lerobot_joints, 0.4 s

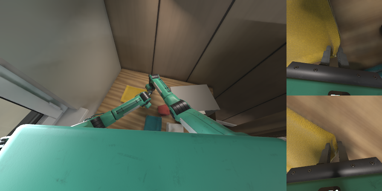R joints 41 -7 -28 37 21 -72 -8, 681 -34 817, 2 13 -99, 48 -87 -10, 20. L joints 25 9 -57 80 18 -81 10, 519 9 817, 17 -1 -99, -67 -74 -11, 19. Torso joints 856. Base. Head 3 58. Camera 123 4 1633, 53 3 -85, 5 -100 0
{"right_j1.pos": 41.1, "right_j2.pos": -6.7, "right_j3.pos": -28.4, "right_j4.pos": 36.6, "right_j5.pos": 20.6, "right_j6.pos": -72.4, "right_j7.pos": -7.7, "right_grip.pos": 18, "left_j1.pos": 25.0, "left_j2.pos": 8.9, "left_j3.pos": -57.0, "left_j4.pos": 79.7, "left_j5.pos": 18.1, "left_j6.pos": -80.9, "left_j7.pos": 10.2, "left_grip.pos": 17, "t1.pos": 856.3, "forward.pos": 0.0, "left.pos": 0.0, "turn_left.pos": 0.0, "pan.pos": 3.0, "tilt.pos": 58.0}

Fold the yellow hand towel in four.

{"right_j1.pos": 41.2, "right_j2.pos": -7.2, "right_j3.pos": -28.6, "right_j4.pos": 35.6, "right_j5.pos": 20.3, "right_j6.pos": -71.8, "right_j7.pos": -7.4, "right_grip.pos": 6, "left_j1.pos": 25.2, "left_j2.pos": 9.1, "left_j3.pos": -56.7, "left_j4.pos": 79.0, "left_j5.pos": 18.7, "left_j6.pos": -80.5, "left_j7.pos": 9.6, "left_grip.pos": 6, "t1.pos": 855.6, "forward.pos": 0.0, "left.pos": 0.1, "turn_left.pos": 0.0, "pan.pos": 2.8, "tilt.pos": 57.9}
